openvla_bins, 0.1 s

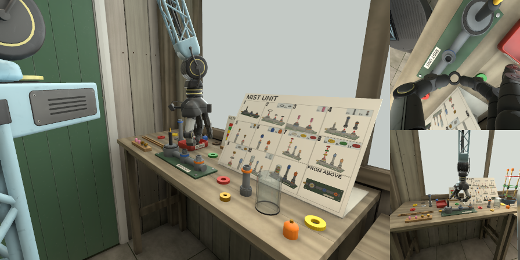R 1 50 799, 2 97 22, 33 -22 92, 21, tips 0 -24 158, 30 115 166, 0 20 160, -30 112 167. Camera 312, -1 -97 -23

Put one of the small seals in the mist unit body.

120 128 127 129 155 134 28 128 128 128 128 129 128 128 128 128 128 128 128
